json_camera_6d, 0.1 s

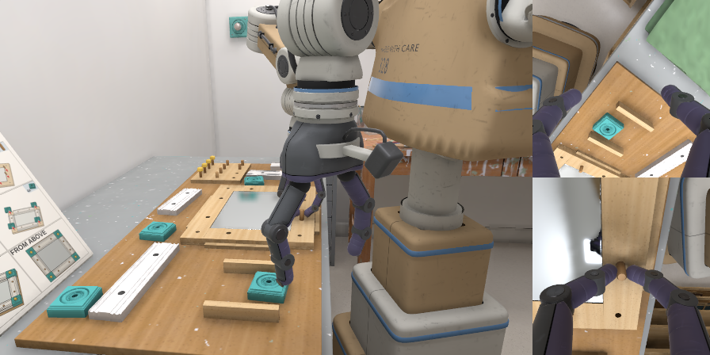R 78 72 820, 3 95 31, 99 2 -14, 7, tips 0 -12 146, 0 12 146. L 60 84 399, 3 95 31, -84 19 -51, 80, tips 0 48 146, 0 -48 146. Base. Camera 374, -3 -95 -30
{"right": {"position": [0.078, 0.072, 0.820], "rotation": [0.134, -0.306, 0.943, 0.991, 0.015, -0.135], "gripper": 0.007, "thumb": [0.000, -0.012, 0.146], "index": [0.000, 0.012, 0.146]}, "left": {"position": [0.060, 0.084, 0.399], "rotation": [0.544, 0.245, -0.802, -0.839, 0.191, -0.510], "gripper": 0.080, "thumb": [0.000, 0.048, 0.146], "index": [0.000, -0.048, 0.146]}, "base": [0.000, 0.000, 0.000]}

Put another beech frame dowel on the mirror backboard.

{"right": {"position": [0.078, 0.072, 0.820], "rotation": [0.133, -0.306, 0.943, 0.991, 0.015, -0.135], "gripper": 0.012, "thumb": [0.000, -0.014, 0.146], "index": [0.000, 0.014, 0.146]}, "left": {"position": [0.059, 0.084, 0.399], "rotation": [0.544, 0.244, -0.803, -0.839, 0.190, -0.510], "gripper": 0.080, "thumb": [0.000, 0.049, 0.146], "index": [0.000, -0.048, 0.146]}, "base": [0.000, 0.000, 0.000]}
